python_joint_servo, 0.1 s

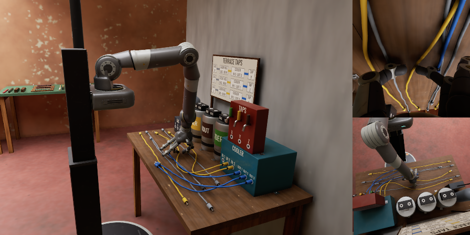R joints 15 75 22 102 -46 13 -139, 508 114 16, -4 25 -97, -99 15 8, 18, tips 0 -22 158, 30 122 159, 0 20 160, -30 125 157. Torso joints 959. Base. Camera -150 -1258 696, 40 87 -28, 91 -41 2
arm.servo_j([0.255, 1.311, 0.381, 1.788, -0.798, 0.220, -2.434])
arm.gripper.move(0.018)
arm.move_thumb(0.000, -0.022, 0.158)
arm.move_index(0.030, 0.122, 0.159)
arm.move_middle(0.000, 0.020, 0.160)
arm.move_ring(-0.030, 0.125, 0.157)
torso.move(0.959)
base.move(0.000, 0.000, 0.000)

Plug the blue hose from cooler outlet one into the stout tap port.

arm.servo_j([0.219, 1.238, 0.350, 1.893, -0.781, 0.150, -2.366])
arm.move_index(0.030, 0.126, 0.155)
arm.move_middle(0.000, 0.019, 0.160)
arm.move_ring(-0.030, 0.124, 0.157)
